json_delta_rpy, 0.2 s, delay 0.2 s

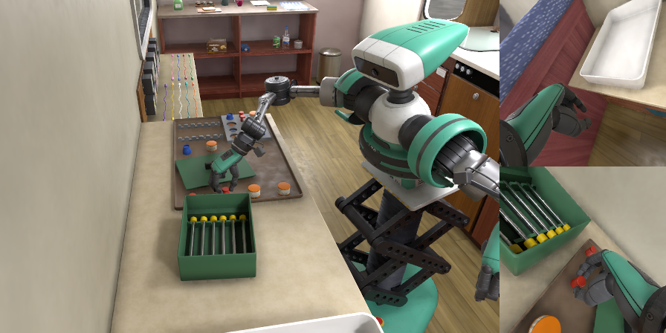R 594 -138 35, 0 1 -100, 100 1 0, 21, tips 15 28 124, 24 64 125, 7 64 125, -10 40 66, -21 39 60. L 308 549 204, 0 0 -100, -78 -63 0, 4, tips 15 -33 124, 16 -61 125, 6 -43 74, -10 -40 66, -21 -39 60. Base. Camera 870 850 779, -29 -79 -54, -94 34 0

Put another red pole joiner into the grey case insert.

{"right": {"grip": 0.17, "thumb": {"thumb_x": 0.0, "thumb_y": -3.4, "thumb_z": 0.1}, "index": {"index_x": 0.2, "index_y": 2.5, "index_z": -0.7}, "middle": {"middle_x": 0.0, "middle_y": -3.4, "middle_z": 0.1}}, "left": {"grip": 0.04}}
